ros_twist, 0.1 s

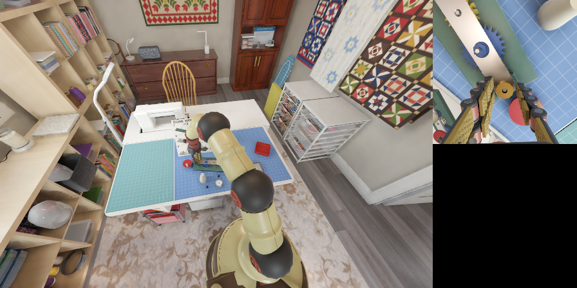R 678 147 72, 0 0 -100, -68 74 0, 35. Camera 54 173 988, 61 -18 -77, -28 -96 0

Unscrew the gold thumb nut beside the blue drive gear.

twist: {linear: {x: 0.000, y: 0.000, z: 0.000}, angular: {x: 0.00, y: 0.00, z: 0.00}}
gripper: {position: 0.021}
